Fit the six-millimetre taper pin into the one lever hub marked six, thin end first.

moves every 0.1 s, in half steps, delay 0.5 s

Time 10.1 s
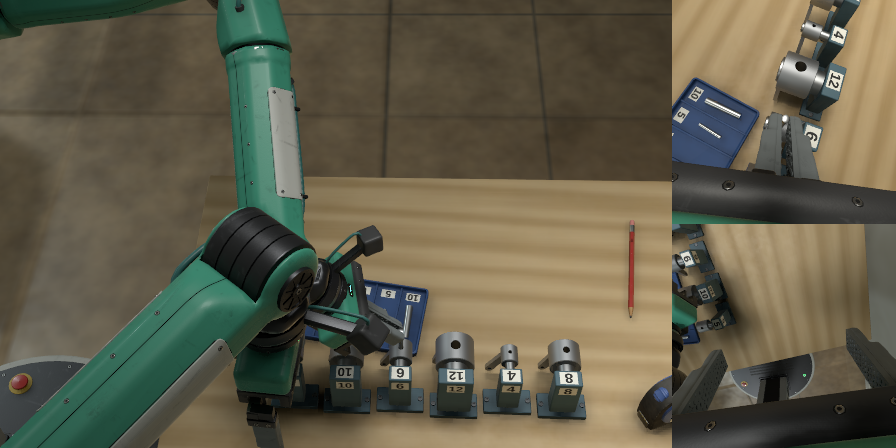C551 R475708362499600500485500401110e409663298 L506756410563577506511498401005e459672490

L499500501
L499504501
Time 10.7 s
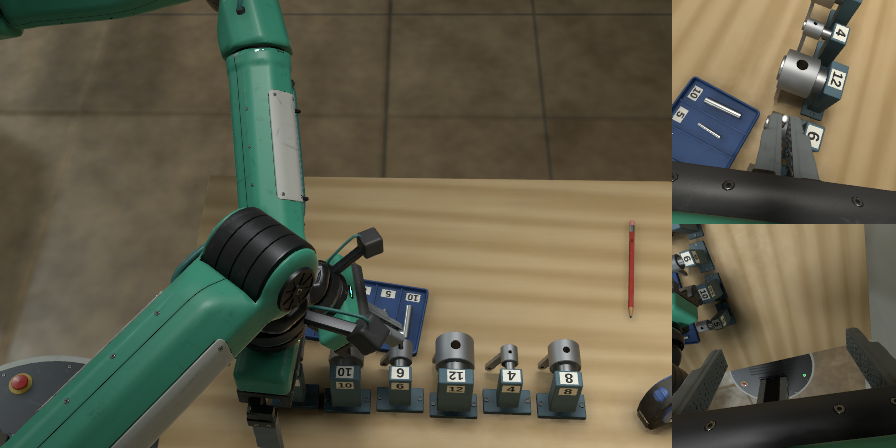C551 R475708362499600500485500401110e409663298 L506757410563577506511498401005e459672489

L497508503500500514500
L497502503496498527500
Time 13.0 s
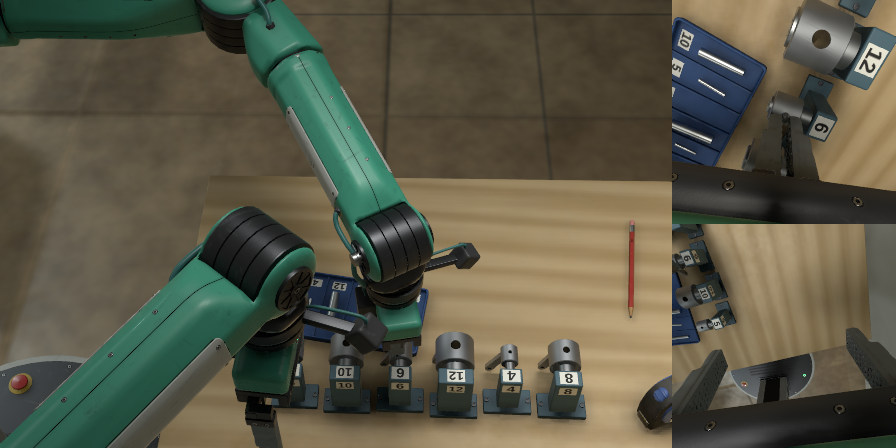C551 R475707362499600500485500401110e409663298 L505763410502600500512500401005e459685488

hold
hold
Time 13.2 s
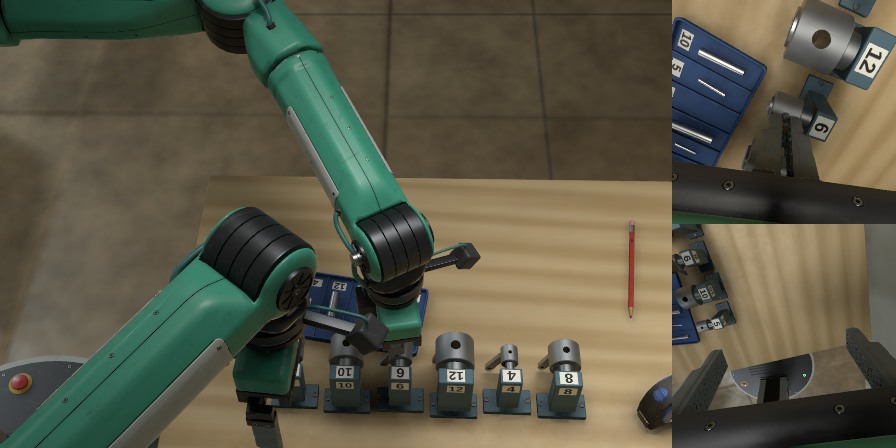C551 R475708362499600500485500401110e409663298 L505763410501600500512500401005e459685489

L499494501499500499516
hold
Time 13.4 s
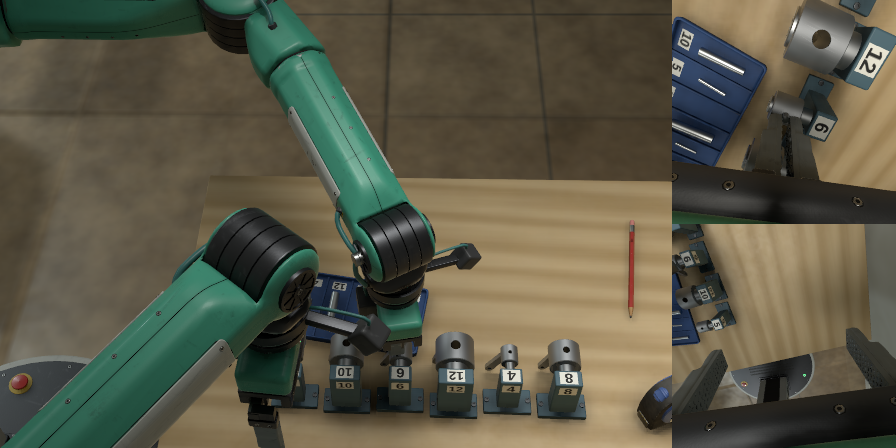C551 R475708362499600500485500401110e409663298 L505763410501600500512500401005e459685489

hold
hold
L499488501500500500518
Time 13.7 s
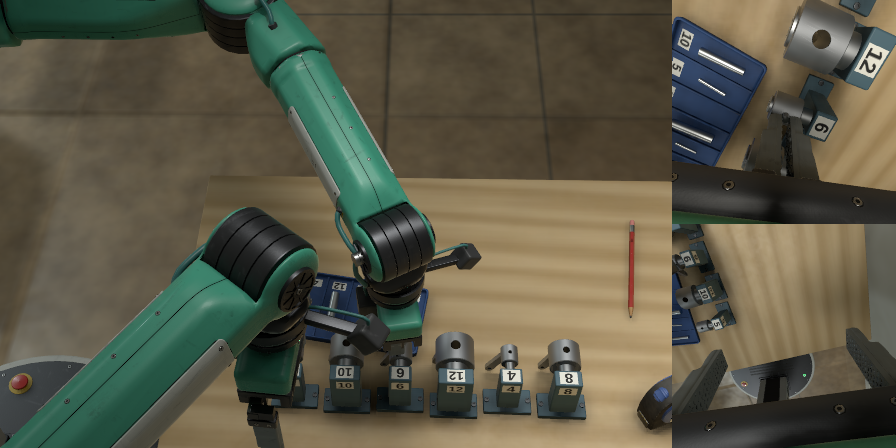C551 R475708362499600500485500401110e409663298 L505763410501600500512500401005e459685489

L499466501
L497442503501500499517
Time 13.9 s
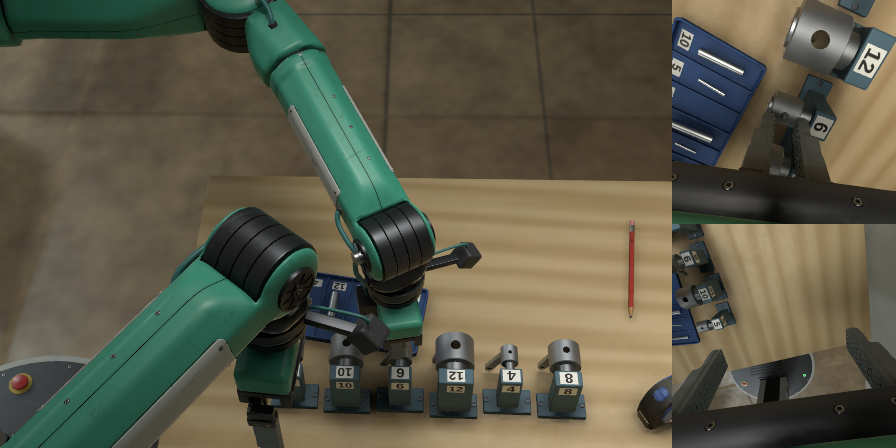C551 R475707362499600500485500401110e409663298 L505762410501600500512500401021e459685489

L497422503
L499410501500500500513
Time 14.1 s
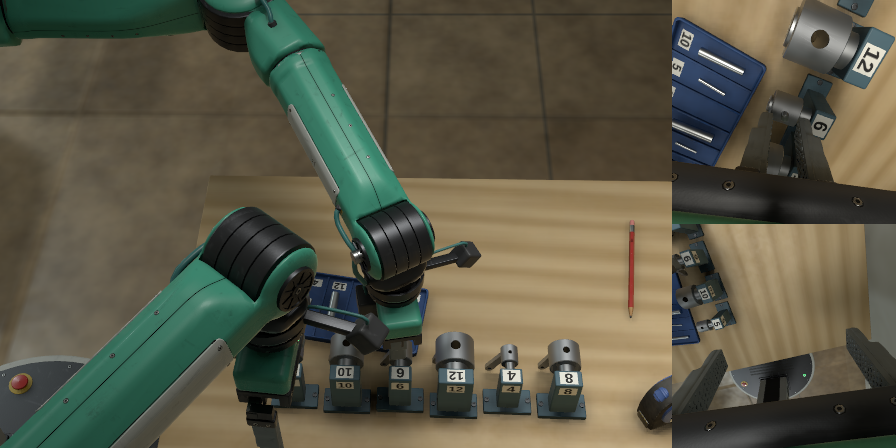C551 R475708362499600500485500401110e409663298 L505762410501600500512500401021e459685489

L499410501
L497416503e494456500
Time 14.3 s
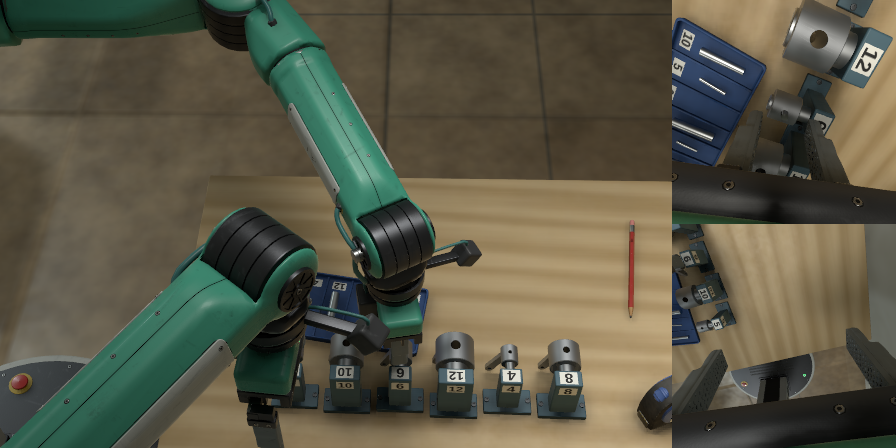C551 R475708362499600500485500401110e409663298 L505759410501600500512500401039e459683489

L497426503
L499448501
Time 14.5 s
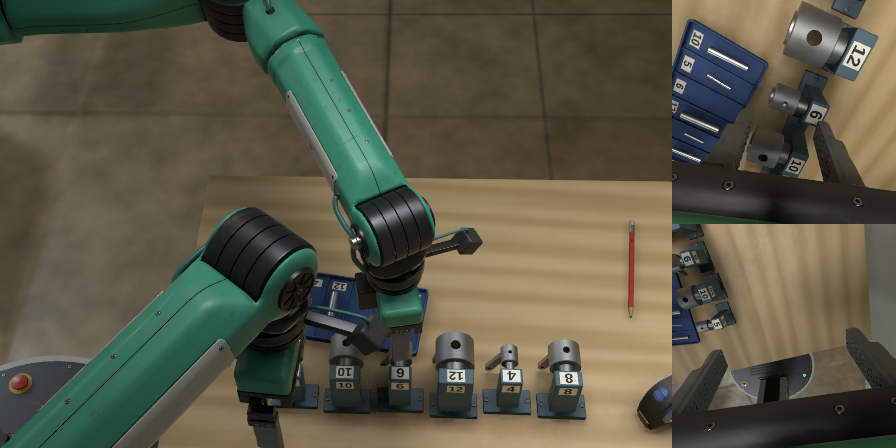C551 R475708362499600500485500401110e409663298 L505751410502600501512500401057e459679490

L499476501
hold
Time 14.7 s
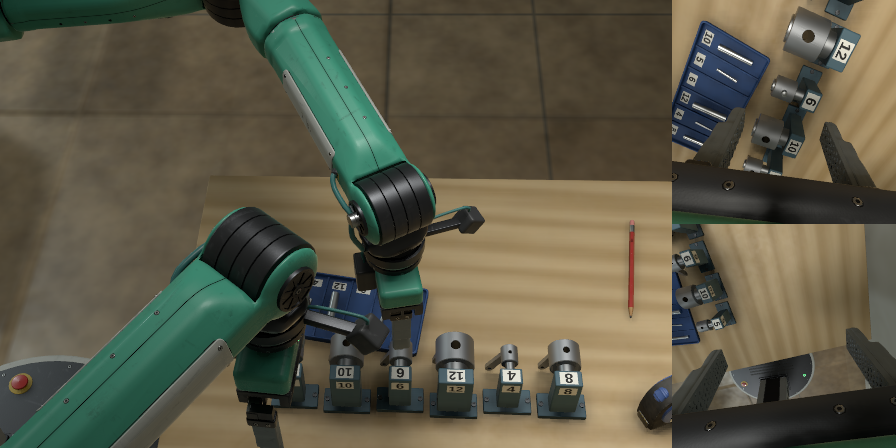C551 R475708362499600500485500401110e409663298 L505741410502600500512500401070e459674491

hold
hold
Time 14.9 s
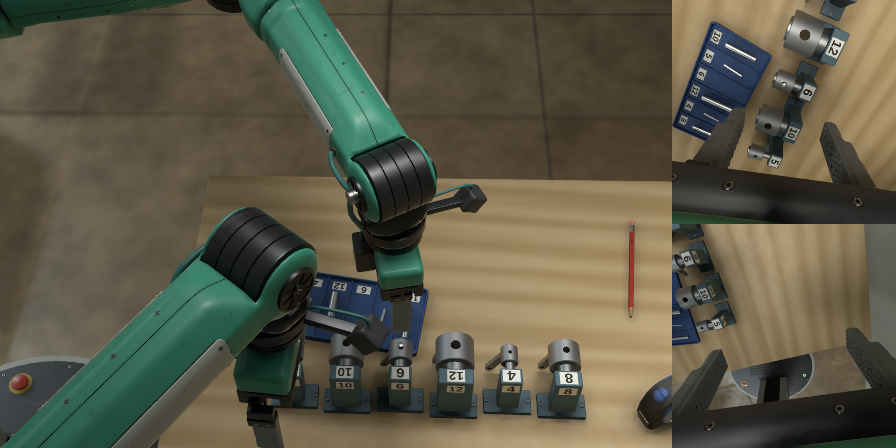C551 R475708362499600500485500401110e409663298 L505733410502600500512500401070e458669491

hold
hold
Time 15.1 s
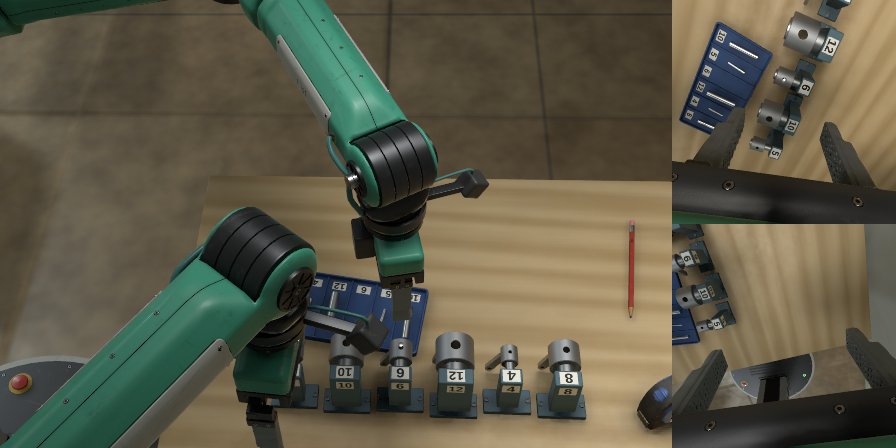C551 R475708362499600500485500401110e409663298 L505730410502600500512500401070e458667491

L496498504
hold
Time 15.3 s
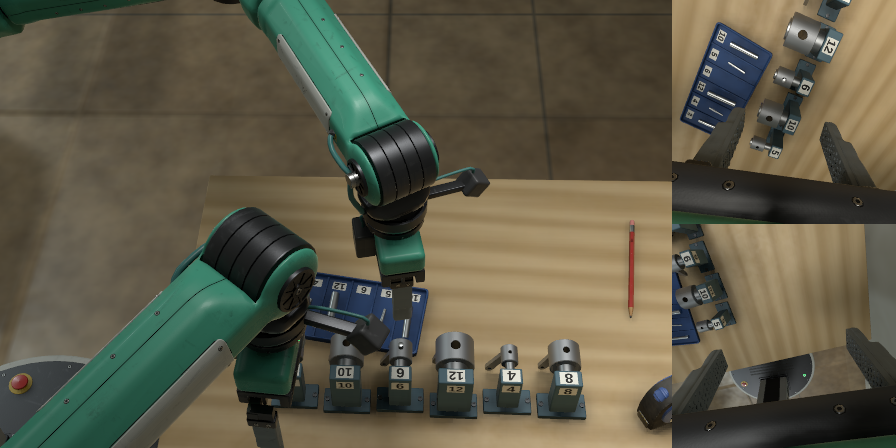C551 R475708362499600500485500401110e409663298 L505730410502600500512500401070e458667491

hold
hold
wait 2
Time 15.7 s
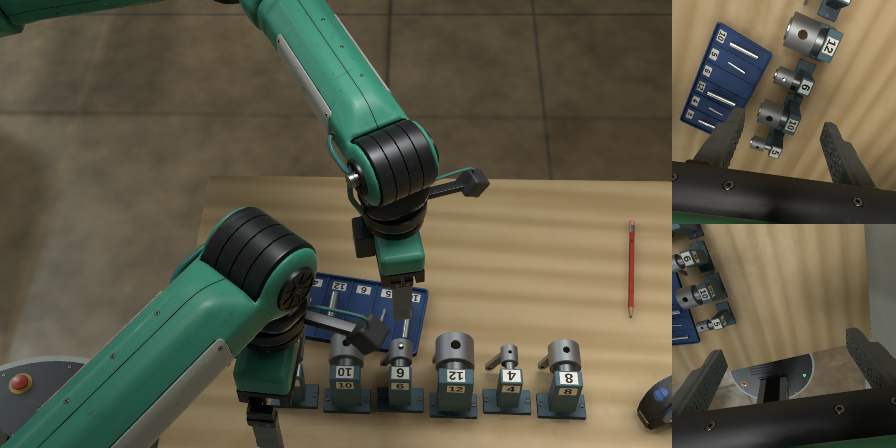C551 R475708362499600500485500401110e409663298 L505730410502600500512500401070e458667491

hold
hold
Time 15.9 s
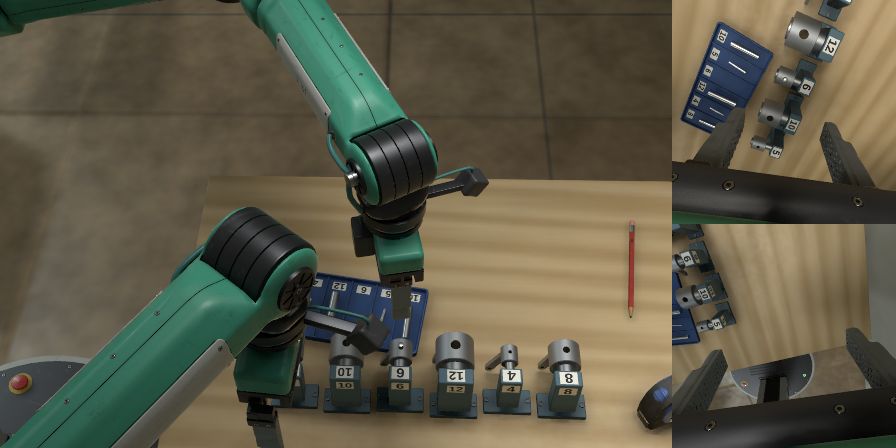C551 R475708362499600500485500401110e409663298 L505730410502600500512500401070e458667491

hold
hold
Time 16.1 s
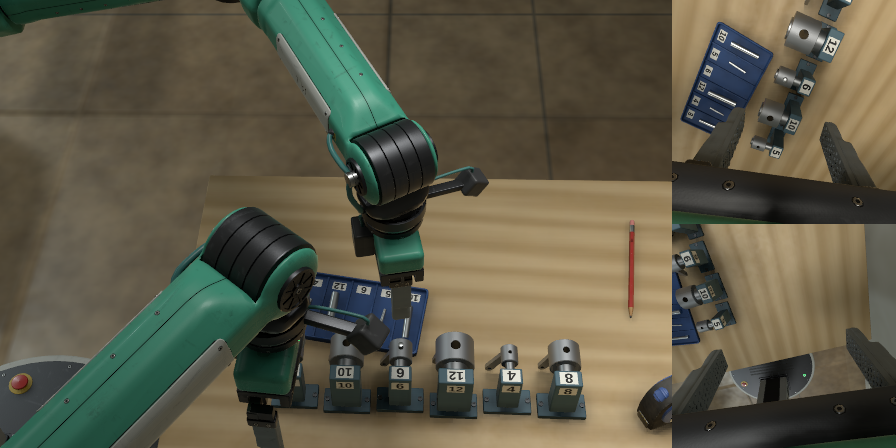C551 R475708362499600500485500401110e409663298 L505730410502600500512500401070e458667491

hold
hold
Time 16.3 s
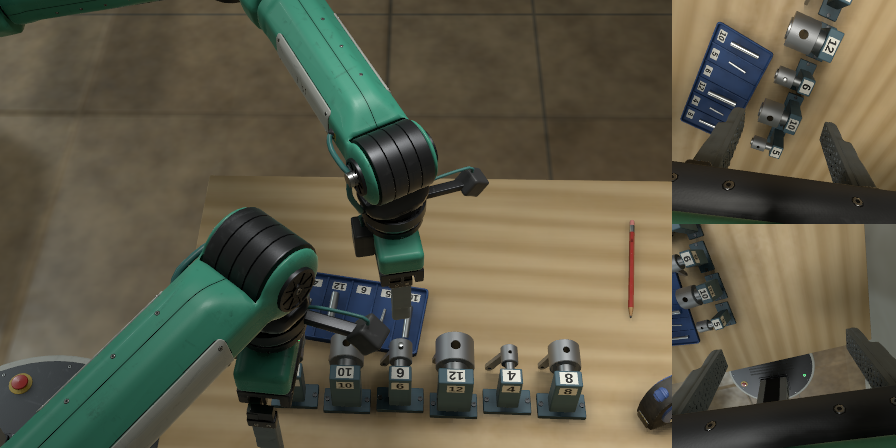C551 R475708362499600500485500401110e409663298 L505730410502600500512500401070e458667491

hold
hold
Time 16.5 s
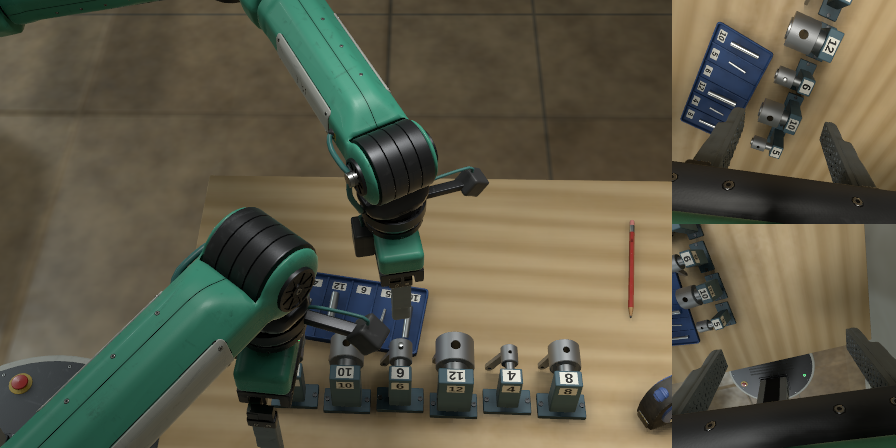C551 R475708362499600500485500401110e409663298 L505730410502600500512500401070e458667491

done
